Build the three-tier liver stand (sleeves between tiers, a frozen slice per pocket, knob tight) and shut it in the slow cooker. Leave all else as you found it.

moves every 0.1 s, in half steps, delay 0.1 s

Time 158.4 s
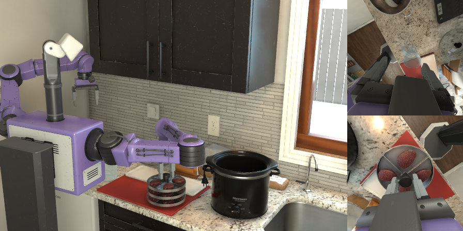C516 R490688667500600500407500463033e512629587 L391629749500600500592500538094e314588718

R500502500500614500500e502504502
R502502500500638500500
R500504500500648500491
R500504500500652500500
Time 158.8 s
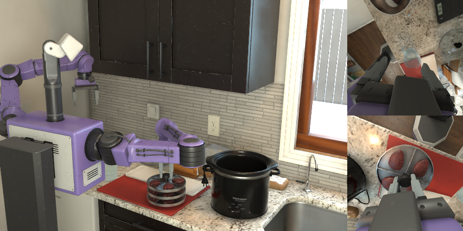C516 R490688667500600500404500528032e512629587 L391629749500600500592500538094e314588718

R500506500500652500500
R500506500500652500500
R500506500500652500500
R500508500500652500500
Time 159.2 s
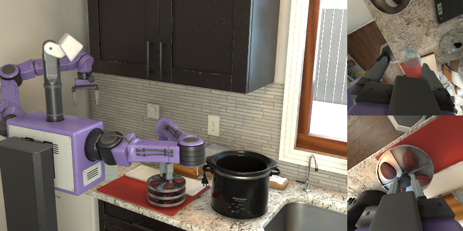C516 R490688667500600500456500590032e512628587 L391629749500600500592500538094e314588718

R500508500500652500500
R500508500500652500500
R500508500500654500500
R500508500500654500500e502506502
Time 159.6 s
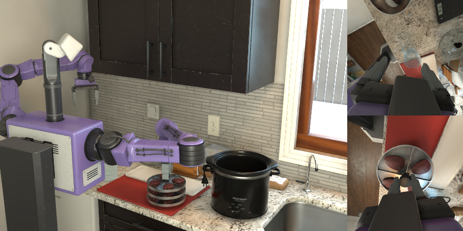C516 R490688667500600500537500593032e512628587 L390629749500600500592500538094e314588718

R500508500500652498500
R500508500500652498500
R500508500500652498500
R502508502500652498500
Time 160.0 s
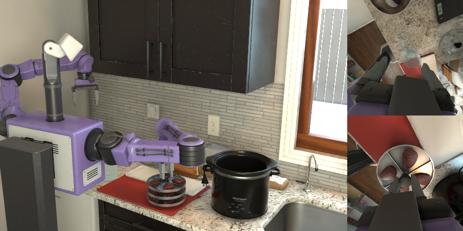C516 R490688667500600500594500535032e512628587 L391629749500600500592500538094e314588718

R502508502500652498500
R502508500500654498500
R502508500500654498500
R502508500500654498500
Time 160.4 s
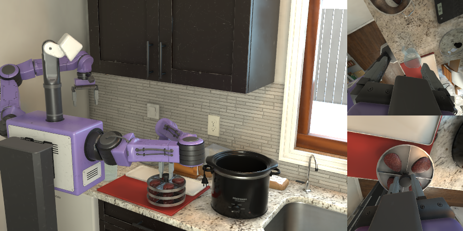C516 R490688667500600500589500454032e512628587 L390629749500600500592500538094e314588718

R502508500500652498500
R502508500500652498500
R502508500500652498500
R502508500500652498500
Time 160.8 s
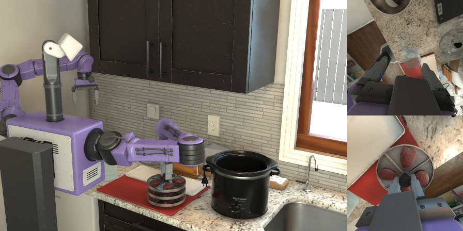C516 R490688667500600500526500404032e512627587 L390629749500600500592500538094e314588718

R502508500500644498500e502504502
R502508500500606500500
R502508500500562500500
hold
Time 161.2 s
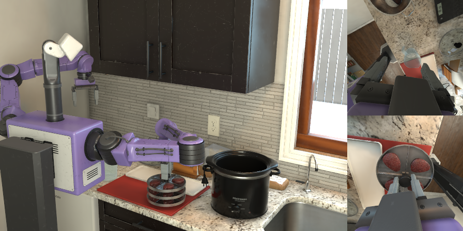C516 R490688667500600500463500407032e512627587 L390629749500600500592500538094e314588718

hold
hold
hold
R502500500
hold
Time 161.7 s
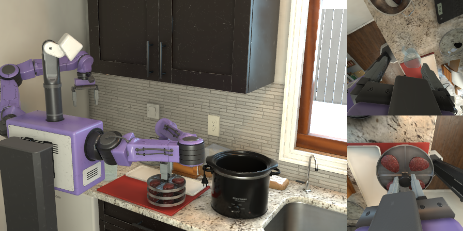C516 R490688667500600500459500409032e512628587 L390629749500600500592500538094e314588718

hold
hold
R500500500500500500500
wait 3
R502504500500498500510
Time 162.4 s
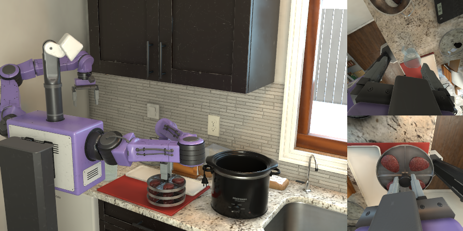C516 R490688667500600500459500409032e512628587 L391629749500600500592500538094e314588718

R502506500500490500509
R500506500500452500500
R500504500500408500500
R500500500500374500500
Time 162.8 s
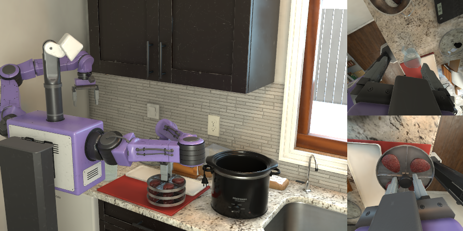C516 R490689667500600500478500402041e512628587 L391629749500600500592500538094e314588718

R500500500500358500500
R500498500500352500500
R500500500498348500500
R500500500498346500500
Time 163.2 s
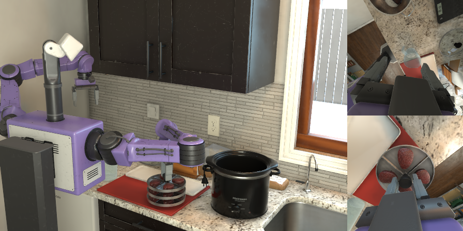C516 R490689667500600500554500416041e512628587 L391629749500600500592500538094e314588718

R500500500500346500500
R500498500500348500500
R500498500500348500500
R500498500500348500500
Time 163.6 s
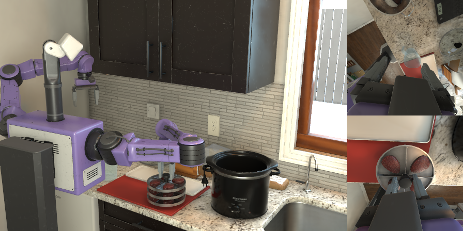C516 R490689667500600500599500484041e512628587 L391629749500600500592500538094e314588718

R500498500500348500500
R500500500500348500500
R500500500500348500500
R500500500500348500500e502508502
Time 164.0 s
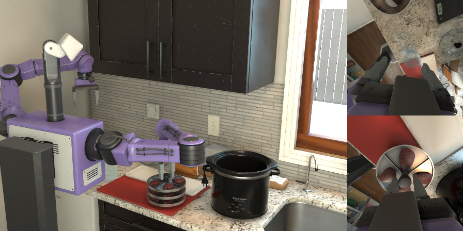C516 R490689667500600500579500562041e512628587 L391629749500600500592500538094e314588718

R500498500500348500500
R500498500500348500500
R500498500500348500500
R498498500500346500500
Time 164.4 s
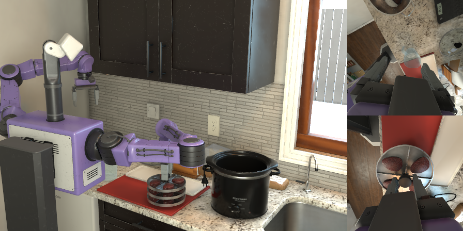C516 R490688668500600500507500600041e512629587 L391629749500600500592500538094e314588718

R498500500500346500500
R498500500500346500500
R500500500500348500500
R500498500500348500500
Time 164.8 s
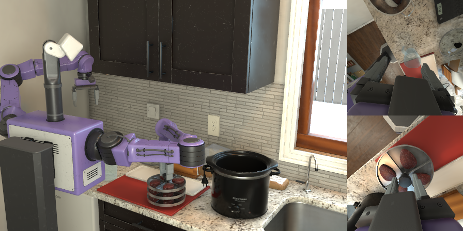C516 R490688668500600500431500572041e513629587 L391629749500600500592500538094e314588718

R500498498500348500500
R500498498500348500500
R500500498500352500500
R500500500500370500500
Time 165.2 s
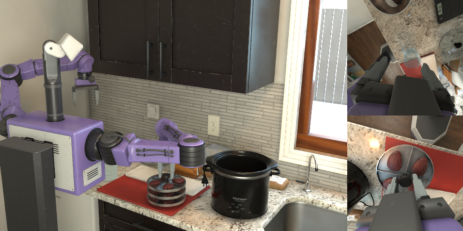C516 R490688667500600500400500498041e512629587 L391629749500600500592500538094e314588718

R500500500500400500500
R500500500500458500500
R500500500500516500485
R500500500500574500500
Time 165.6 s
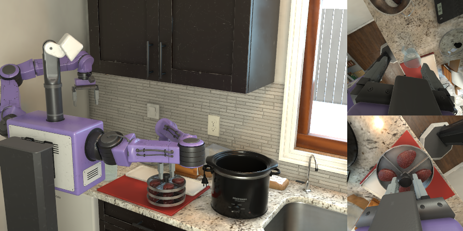C516 R490688667500600500407500463033e512629587 L391629749500600500592500538094e314588718

R500502500500614500500
R500502500500638500500
R500504500500648500500e502502502
R500504500500650500490
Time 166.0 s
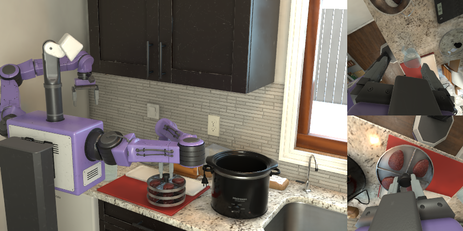C516 R490688667500600500402500518032e512628587 L391629749500600500592500538094e314588718

R500506500500652500500
R500506500500652500500
R500506500500652500500
R500508500500652500500
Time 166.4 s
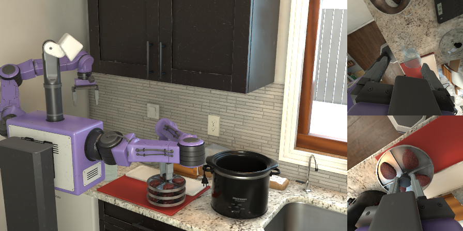C516 R490688667500600500456500590032e512628587 L391629749500600500592500538094e314588718

R500508500500652500500
R500508500500654500500
R500508500500654500500
R500508500500652498500e502504500
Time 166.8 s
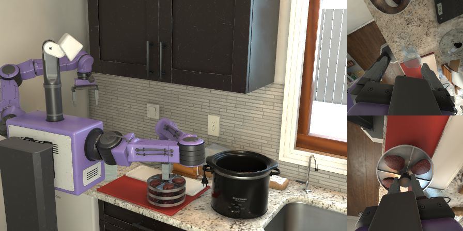C516 R490688667500600500537500593032e512628587 L390629749500600500592500538094e314588718

R500508500500652498500e502506500
R500508500500652498500
R500508500500652498500
R500508500500652498500
